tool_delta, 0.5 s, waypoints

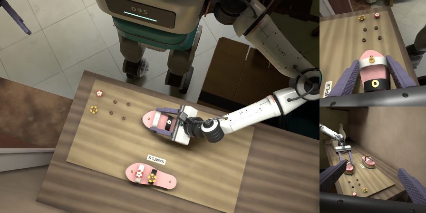R -469 735 313, 65 17 -74, -76 10 -65, 128. L -19 977 110, -69 69 21, 30 0 96, 67. Base. Camera 1072, -1 99 16, 100 1 0

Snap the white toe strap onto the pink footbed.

R499500500 L493500507500499500490 B500500500
